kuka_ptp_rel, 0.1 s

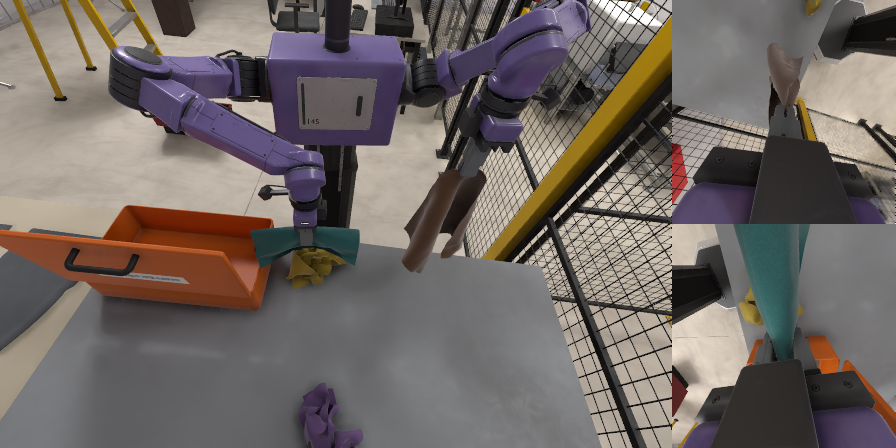R joints 119 30 60 114 -49 -81 8, 422 -76 1041, 0 0 -100, 100 -1 0, 27. L joints 154 46 50 101 -9 -117 -10, 444 234 1282, 0 -1 -100, -100 1 0, 2. Torso joints 837. Base. Camera 875 -50 1657, -62 6 -78, 4 100 4

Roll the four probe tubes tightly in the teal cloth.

R: PTP_REL {A1 -0.02, A2 -0.01, A3 0.00, A4 -0.05, A5 0.01, A6 -0.01, A7 -0.03}
R: GRIP(21.1)
L: GRIP(0.0)
SET_base({forward -0.2, left 0.0, turn_left 0.16})
